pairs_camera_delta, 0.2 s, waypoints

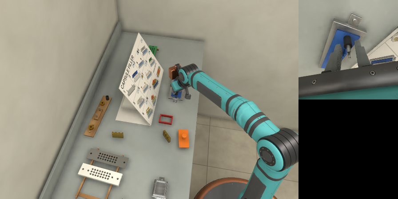R 154 -48 1511, -17 34 92, -89 34 -29, 28. Base. Camera 1185, 1 -64 -77

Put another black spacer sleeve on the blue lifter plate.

position x=-5 y=-26 z=-44 | base forward=+0 left=+0 turn_left=+0.0
